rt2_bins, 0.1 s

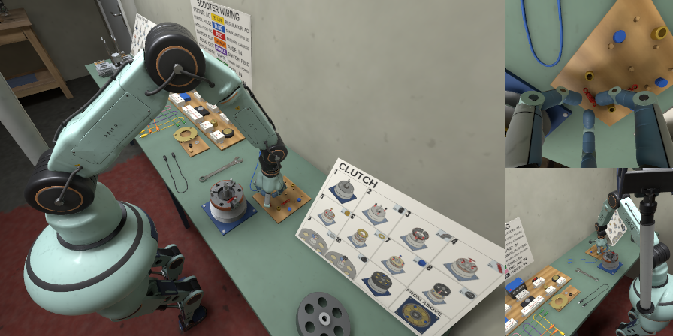R 459 -164 30, 0 1 -100, 21 -98 -1, 23, tips 0 -20 132, 17 10 133, -17 10 132. Base. Camera 109 -535 736, 41 55 -73, 79 -61 -2

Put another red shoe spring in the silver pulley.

0 128 127 128 127 129 96 214 128 128 128 128 128 128 128 128 128 128 128 128
